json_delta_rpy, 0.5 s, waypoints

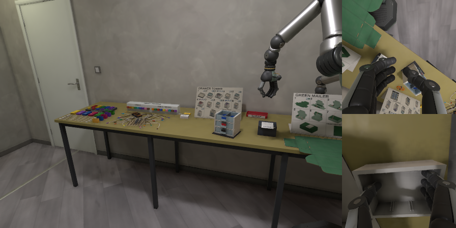R 654 -290 28, -2 0 -100, 78 -63 -1, 90, tips 0 -50 147, 23 58 149, 0 58 149, -23 58 149. L 398 332 334, 1 1 -100, -1 100 1, 15, tips 0 17 144, 23 -15 146, 0 -16 146, -23 -15 146. Base. Camera -744 1079 659, 94 -12 -32, -15 -99 -4

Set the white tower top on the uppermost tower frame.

{"right": {"position": {"x": 0.3, "y": -0.5, "z": 1.6}, "rotation": {"roll": -0.2, "pitch": -0.3, "yaw": 0.0}, "grip": 1.00, "thumb": {"thumb_x": 0.0, "thumb_y": -48.2, "thumb_z": -17.6}, "index": {"index_x": 0.0, "index_y": 34.8, "index_z": -15.7}, "middle": {"middle_x": 0.0, "middle_y": 34.5, "middle_z": -15.8}, "ring": {"ring_x": 0.0, "ring_y": 34.6, "ring_z": -15.7}}, "left": {"position": {"x": 0.1, "y": 0.2, "z": -0.1}, "grip": 0.13, "thumb": {"thumb_x": 0.0, "thumb_y": 0.1, "thumb_z": 0.0}, "index": {"index_x": 0.0, "index_y": -0.1, "index_z": 0.0}, "middle": {"middle_x": 0.0, "middle_y": -0.1, "middle_z": 0.0}, "ring": {"ring_x": 0.0, "ring_y": -0.8, "ring_z": 0.1}}, "base": {"forward": -0.1, "left": -0.5, "turn_left": 0.0}}
